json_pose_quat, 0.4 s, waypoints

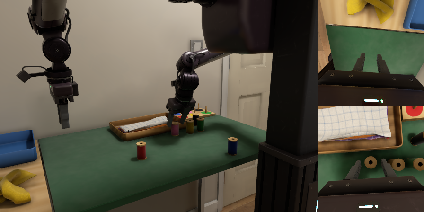R 412 54 839, 43 2 -90, 7 -100 0, 56. L 272 506 953, 10 0 -100, 99 6 10, 32. Base. Camera -472 554 1164, 88 -42 -24, -44 -90 -2
{"right": {"position": [0.412, 0.054, 0.839], "rotation": [0.005, -0.975, -0.033, -0.219], "gripper": 0.056}, "left": {"position": [0.272, 0.506, 0.953], "rotation": [0.035, 0.685, 0.727, 0.036], "gripper": 0.032}, "base": [0.000, 0.000, 0.000]}

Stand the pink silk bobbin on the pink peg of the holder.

{"right": {"position": [0.427, 0.055, 0.810], "rotation": [0.004, -0.975, -0.035, -0.220]}, "left": {"position": [0.272, 0.507, 0.953]}, "base": [0.000, 0.001, 0.001]}
